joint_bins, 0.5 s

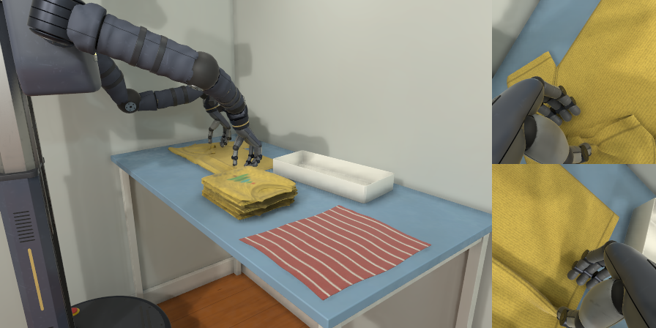R joints 68 6 -102 60 -118 56 -128, 564 20 35, -33 -8 -94, 91 24 -34, 38, tips 15 20 124, 21 73 125, 4 74 125, -12 74 122, -27 76 109. L joints 26 22 -7 72 25 -80 -6, 561 337 37, -34 3 -94, -93 10 34, 38, tips 15 -20 125, 21 -74 125, 4 -74 126, -12 -73 122, -28 -76 109. Torso joints 803. Base. Camera 154 -1197 442, 32 90 -30, 94 -34 -2

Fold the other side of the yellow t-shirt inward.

128 127 126 128 115 119 137 101 128 128 128 128 128 128 128 128 128 128 128 128 128 128 128 122 129 132 137 128 138 129 101 128 128 128 128 128 128 128 128 128 128 128 128 128 128 128 128 128 128 128
